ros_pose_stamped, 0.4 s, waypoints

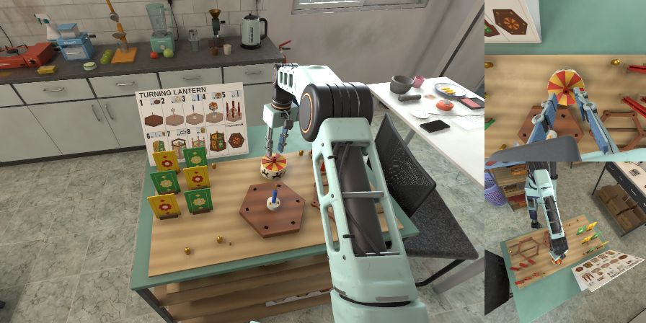R 665 197 130, -1 1 -100, 64 -76 -1, 38. Base. Camera -1 155 721, 68 17 -71, 25 -97 0
pose: {position: {x: 0.6651, y: 0.1970, z: 0.1303}, orientation: {x: -0.939, y: -0.343, z: 0.003, w: 0.004}}
gripper: {position: 0.0384}
base: {forward: 0.0000, left: 0.0000, turn_left: 0.000}

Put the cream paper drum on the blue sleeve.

pose: {position: {x: 0.6664, y: 0.1964, z: 0.0891}, orientation: {x: -0.939, y: -0.343, z: -0.003, w: 0.001}}
